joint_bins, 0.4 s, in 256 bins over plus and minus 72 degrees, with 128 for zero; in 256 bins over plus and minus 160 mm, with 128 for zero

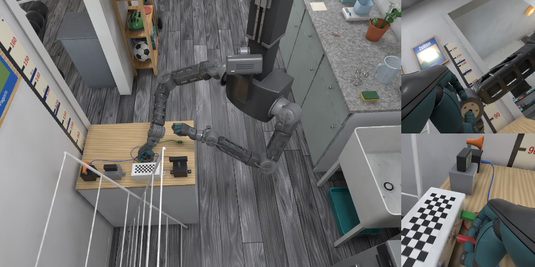R joints 57 52 -70 97 38 -65 109, 636 -262 30, 24 41 -88, 66 -73 -16, 0, tips 17 35 106, 19 55 108, 7 45 64, -10 43 57. L joints 24 9 -57 112 2 -20 24, 440 -213 196, 47 -73 -49, -26 42 -87, 11, tips 18 -28 106, 17 -66 108, 6 -43 74, -10 -40 66. Torso joints 311. Base. Camera 975 535 1524, -39 -39 -83, -68 73 -2

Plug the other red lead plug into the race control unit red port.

129 124 128 124 128 127 127 0 128 128 128 128 127 128 128 128 127 128 128 128 129 128 128 128 129 128 128 31 128 128 128 128 128 128 128 128 128 128 128 128 128 128 128 128
